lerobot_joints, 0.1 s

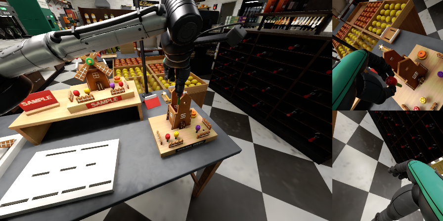R joints 84 135 -44 132 97 -80 43, 278 -487 294, 1 0 -100, 78 -62 1, 96, tips 15 -12 123, 21 106 124, 4 106 125, -13 107 122, -28 104 102. L joints 113 15 -79 98 69 -92 72, 493 -80 262, 2 0 -100, -99 17 -2, 14, tips 15 -33 124, 24 -63 125, 7 -61 125, -10 -43 56, -22 -42 51. Torso joints 209. Base. Head -4 30. Camera 164 -7 449, 77 -7 -63, -8 -100 1
{"right_j1.pos": 84.4, "right_j2.pos": 135.4, "right_j3.pos": -44.1, "right_j4.pos": 131.9, "right_j5.pos": 97.1, "right_j6.pos": -79.7, "right_j7.pos": 42.9, "right_grip.pos": 100, "right_thumb_x.pos": 14.9, "right_thumb_y.pos": -12.0, "right_thumb_z.pos": 123.1, "right_index_x.pos": 21.1, "right_index_y.pos": 105.7, "right_index_z.pos": 124.2, "right_middle_x.pos": 4.0, "right_middle_y.pos": 106.3, "right_middle_z.pos": 125.3, "right_ring_x.pos": -12.5, "right_ring_y.pos": 106.7, "right_ring_z.pos": 121.6, "right_little_x.pos": -28.1, "right_little_y.pos": 104.4, "right_little_z.pos": 102.2, "left_j1.pos": 113.0, "left_j2.pos": 15.0, "left_j3.pos": -78.8, "left_j4.pos": 98.1, "left_j5.pos": 68.6, "left_j6.pos": -91.5, "left_j7.pos": 71.8, "left_grip.pos": 15, "left_thumb_x.pos": 14.9, "left_thumb_y.pos": -32.6, "left_thumb_z.pos": 124.1, "left_index_x.pos": 23.9, "left_index_y.pos": -62.5, "left_index_z.pos": 125.3, "left_middle_x.pos": 6.7, "left_middle_y.pos": -61.0, "left_middle_z.pos": 124.9, "left_ring_x.pos": -10.1, "left_ring_y.pos": -43.1, "left_ring_z.pos": 55.8, "left_little_x.pos": -21.9, "left_little_y.pos": -41.7, "left_little_z.pos": 50.8, "t1.pos": 209.4, "forward.pos": 0.0, "left.pos": 0.0, "turn_left.pos": 0.0, "pan.pos": -4.5, "tilt.pos": 29.6}

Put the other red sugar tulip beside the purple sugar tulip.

{"right_j1.pos": 84.4, "right_j2.pos": 135.4, "right_j3.pos": -44.0, "right_j4.pos": 131.8, "right_j5.pos": 97.2, "right_j6.pos": -79.8, "right_j7.pos": 42.9, "right_grip.pos": 100, "right_thumb_x.pos": 14.9, "right_thumb_y.pos": -12.0, "right_thumb_z.pos": 123.1, "right_index_x.pos": 21.1, "right_index_y.pos": 105.6, "right_index_z.pos": 124.2, "right_middle_x.pos": 3.9, "right_middle_y.pos": 106.3, "right_middle_z.pos": 125.3, "right_ring_x.pos": -12.6, "right_ring_y.pos": 106.7, "right_ring_z.pos": 121.6, "right_little_x.pos": -28.2, "right_little_y.pos": 104.3, "right_little_z.pos": 102.2, "left_j1.pos": 112.2, "left_j2.pos": 5.0, "left_j3.pos": -81.1, "left_j4.pos": 88.8, "left_j5.pos": 66.1, "left_j6.pos": -87.3, "left_j7.pos": 71.0, "left_grip.pos": 0, "left_thumb_x.pos": 16.6, "left_thumb_y.pos": -44.4, "left_thumb_z.pos": 120.5, "left_index_x.pos": 22.6, "left_index_y.pos": -55.5, "left_index_z.pos": 123.3, "left_middle_x.pos": 6.4, "left_middle_y.pos": -56.0, "left_middle_z.pos": 122.9, "left_ring_x.pos": -10.2, "left_ring_y.pos": -43.4, "left_ring_z.pos": 55.7, "left_little_x.pos": -21.6, "left_little_y.pos": -41.7, "left_little_z.pos": 50.7, "t1.pos": 208.8, "forward.pos": 0.0, "left.pos": 0.0, "turn_left.pos": 0.0, "pan.pos": -4.5, "tilt.pos": 29.6}
